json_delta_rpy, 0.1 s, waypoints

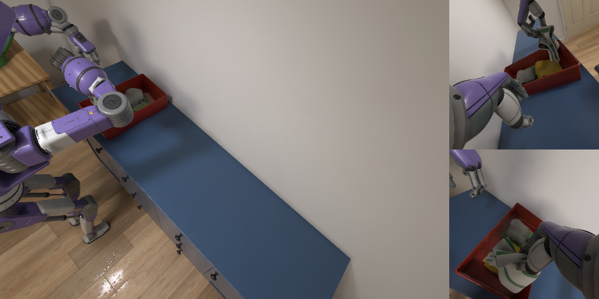R 432 39 206, -16 0 -99, 99 -1 -16, 5, tips 15 27 125, 22 47 125, 7 47 125, -10 43 56. L 523 281 174, 0 0 -100, -31 95 0, 40, tips 15 -19 124, 24 -75 125, 6 -75 125, -10 -40 66. Base. Camera 175 -805 1000, 49 26 -83, 66 -73 16

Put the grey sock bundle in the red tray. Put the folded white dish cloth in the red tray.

{"right": {"position": {"x": -2.1, "y": -1.1, "z": -20.6}, "rotation": {"roll": 0.0, "pitch": -0.4, "yaw": -0.1}, "grip": 0.00, "thumb": {"thumb_x": 2.7, "thumb_y": 27.5, "thumb_z": -9.1}, "index": {"index_x": -2.0, "index_y": -12.1, "index_z": -5.5}, "middle": {"middle_x": -2.0, "middle_y": -9.6, "middle_z": -5.8}, "ring": {"ring_x": 0.0, "ring_y": -0.7, "ring_z": 0.5}}, "left": {"position": {"x": 0.0, "y": 0.1, "z": 0.0}, "rotation": {"roll": 0.1, "pitch": 0.2, "yaw": 0.7}, "thumb": {"thumb_x": -0.1, "thumb_y": -0.1, "thumb_z": 0.0}, "index": {"index_x": -0.2, "index_y": -0.6, "index_z": 0.0}, "middle": {"middle_x": 0.0, "middle_y": 0.1, "middle_z": 0.0}, "ring": {"ring_x": 0.0, "ring_y": 0.0, "ring_z": 0.1}}, "base": {"forward": 0.0, "left": -0.1, "turn_left": 0.0}}
